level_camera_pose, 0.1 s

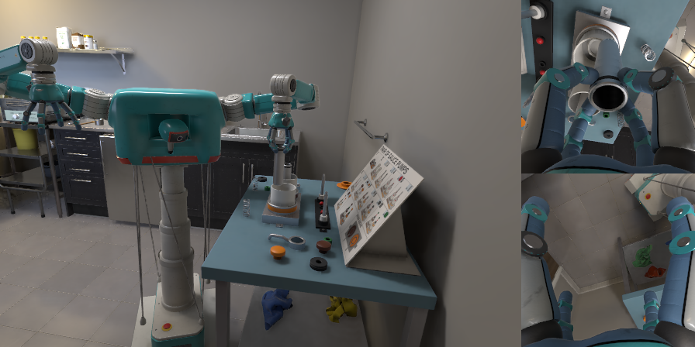R -631 161 927, 0 100 0, 97 0 24, 126, tips 0 -73 123, 72 0 123, 0 72 123, -72 0 123. L 76 226 1030, 1 100 0, -63 0 -78, 30, tips 0 21 123, 21 0 122, 0 -22 123, -22 0 122. Base. Camera 500, 1 29 96, 100 -4 0
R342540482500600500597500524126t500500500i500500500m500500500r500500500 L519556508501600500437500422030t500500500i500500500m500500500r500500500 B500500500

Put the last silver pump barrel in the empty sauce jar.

L524556515500600500437500422015t500484492i478500488m500523488r523500488
